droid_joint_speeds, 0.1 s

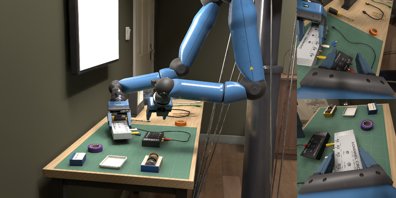R joints -5 18 61 51 -88 78, 497 -5 56, -15 76 -63, 98 19 0, 75. L joints -7 -21 115 45 -80 106, 338 28 111, 14 -72 -68, -98 -19 0, 60. Torso joints 713. Base. Camera 348 1521 481, 2 -98 -19, -100 -2 1

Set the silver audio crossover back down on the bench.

[0.00, 0.11, -0.39, 0.01, 0.17, -0.21, 0.31, 0.02, 0.00, 0.00, 0.01, -0.01, -0.01, 0.36, 0.000, 0.000, 0.000, 0.00]
